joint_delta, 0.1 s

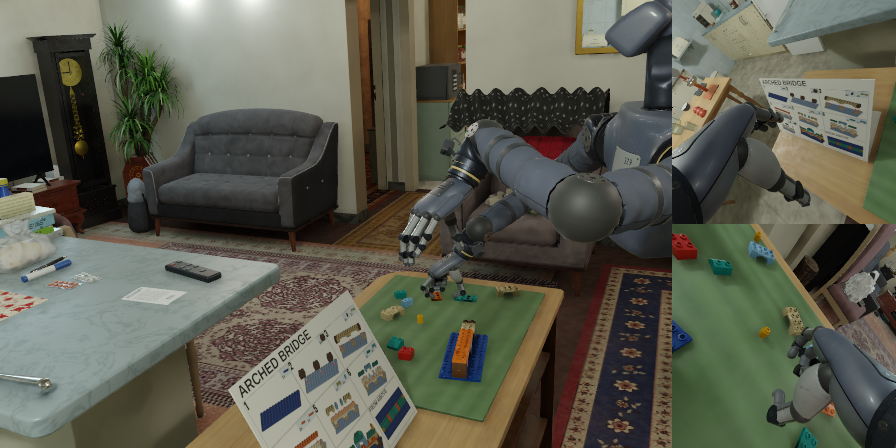R joints -2 65 -29 106 29 -40 45, 457 -385 55, -2 0 -100, 100 -1 -2, 30, tips 16 16 107, 16 78 107, 7 44 74, -10 40 66, -21 39 59. L joints 95 41 -81 118 61 -105 95, 532 162 395, 0 0 -100, -91 -42 0, 96, tips 15 12 123, 21 -106 124, 4 -106 125, -13 -107 122, -28 -104 102. Torso joints 728. Base. Camera 628 1285 792, 7 -96 -29, -100 -5 -6

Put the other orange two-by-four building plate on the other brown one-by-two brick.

R532555454397641625380499t500500500i500500500m500500500l499500500 B500500500
